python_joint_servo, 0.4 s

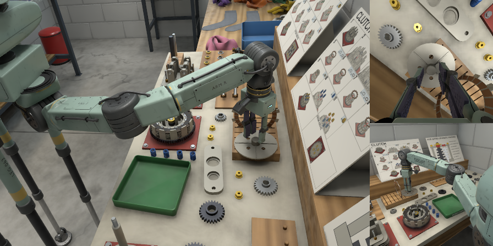R joints 28 104 -86 57 99 -101 -15, 874 16 79, 0 0 -100, -71 70 0, 35. Torso joints 595. Base. Camera 831 -716 691, -18 77 -61, 98 16 -9
arm.servo_j([0.484, 1.807, -1.493, 0.987, 1.730, -1.763, -0.267])
arm.gripper.move(0.035)
torso.move(0.595)
base.move(0.000, 0.000, 0.000)

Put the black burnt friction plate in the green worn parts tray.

arm.servo_j([0.670, 1.868, -1.418, 1.331, 1.848, -1.781, 0.125])
